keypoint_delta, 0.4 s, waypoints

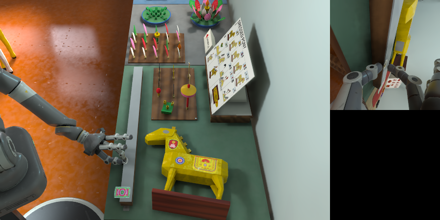R -211 1220 714, 86 37 -36, 42 -90 6, 13, tips 0 -19 176, 30 125 157, 0 17 178, -30 124 157. Base. Camera 1266, -1 78 63, 100 1 0

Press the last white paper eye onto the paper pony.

R506481499499504501502495502t500500500i500501500m500500501 B500500500
